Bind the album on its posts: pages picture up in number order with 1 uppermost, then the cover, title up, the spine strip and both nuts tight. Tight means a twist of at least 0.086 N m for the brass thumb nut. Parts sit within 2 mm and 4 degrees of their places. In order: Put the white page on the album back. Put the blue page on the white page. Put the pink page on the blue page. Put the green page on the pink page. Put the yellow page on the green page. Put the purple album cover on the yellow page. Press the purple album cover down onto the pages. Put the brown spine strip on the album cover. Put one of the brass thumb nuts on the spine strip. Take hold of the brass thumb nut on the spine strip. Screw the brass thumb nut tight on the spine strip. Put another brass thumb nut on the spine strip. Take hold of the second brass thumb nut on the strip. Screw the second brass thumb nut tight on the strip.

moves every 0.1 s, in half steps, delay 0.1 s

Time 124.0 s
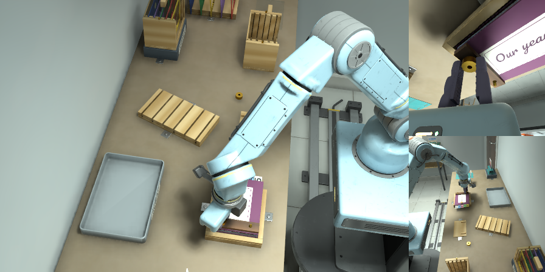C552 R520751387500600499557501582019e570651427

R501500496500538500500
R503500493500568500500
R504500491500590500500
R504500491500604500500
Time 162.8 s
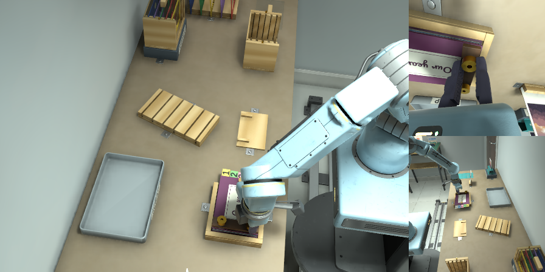C552 R535752380500600499517499402019e592647402

R492502502500608500500
R493502504500608500500
R493502506500608500500
R495502505500606500500
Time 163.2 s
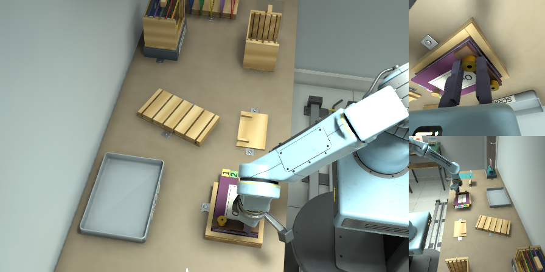C552 R534752381500600499440499420019e596651393

R495502507500606500500
R498502509500608500500e518530455
R500502508500608500500e520534454
R502502508500608500500e521536456
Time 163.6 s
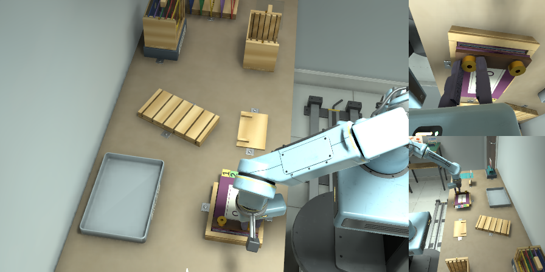C552 R533752382500600499401500490019e600656384

R502502510500606500500e519536457
R504502509500606500500e519540457
R506502507500606500500e521544456
R508502506500608500500e521548456
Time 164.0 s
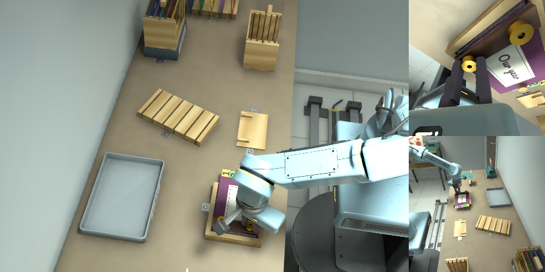C552 R533752384501600499425501566019e605664375

R509502504500608500500
R509500502500600500500
R506500501500582500500
R504502501500554500500
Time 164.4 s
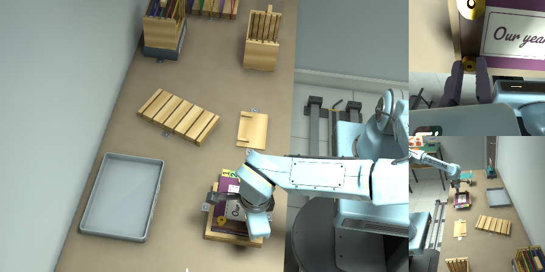C552 R535753385501600499495501600019e609675366

R504500501500526500500
hold
hold
R500500500500500500512
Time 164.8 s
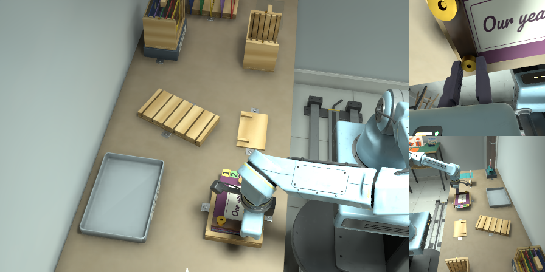C552 R535753385500600499519501598020e610679364

hold
hold
hold
R500500500
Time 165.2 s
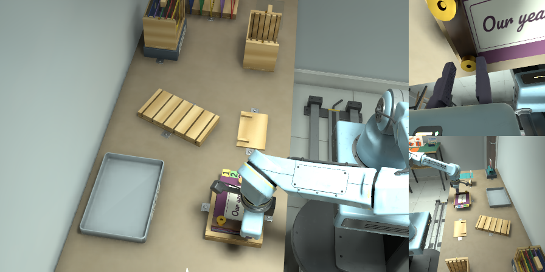C552 R535753385500600499519501598032e610679364

R500498502500496500500
R499490504500490500500
R497476507500476500500
R497462507500462500513
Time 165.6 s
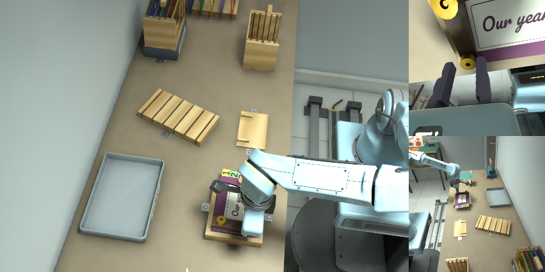C552 R535751386500600499514501599032e610677364

R499446506500448500500
R502436508500438500500
R508430508500434500500
R517428511500434500500
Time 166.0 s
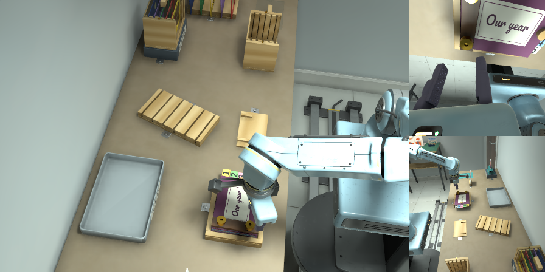C552 R535739387500600499472501596045e611665373

R521432512502438500500
R520442514502448500500
R517456511500460500500
R512472508500476498500
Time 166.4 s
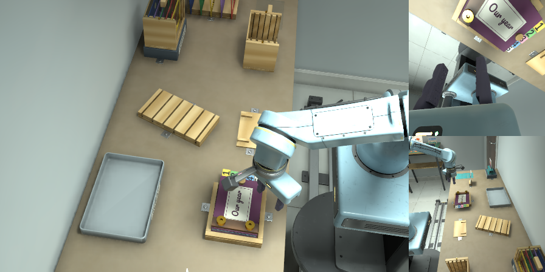C552 R540725390500600499434501575045e617649386

R505488503500490498500
R500498500500498500500
hold
hold
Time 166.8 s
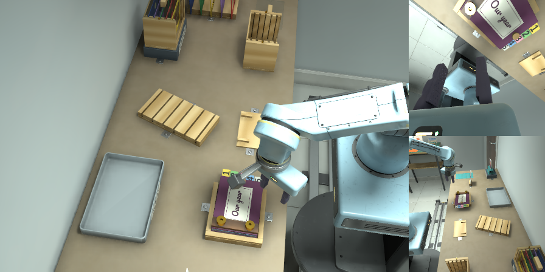C552 R541722390500600499428501569045e618646390

hold
hold
hold
hold
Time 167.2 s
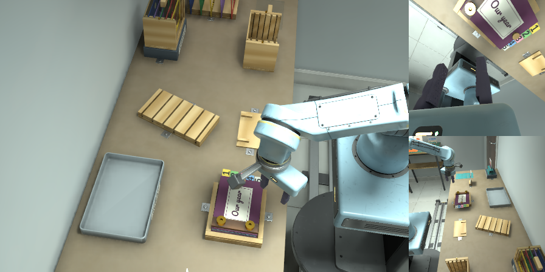C552 R541722390501600499428501569045e618646390

hold
hold
hold
hold
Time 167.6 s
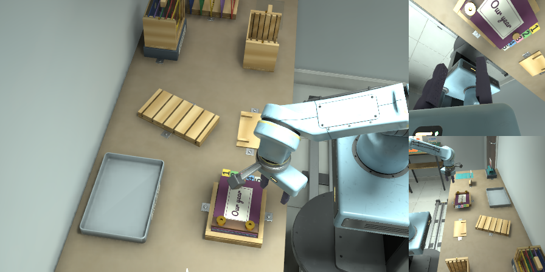C552 R541722390501600499428501569045e618646390

done
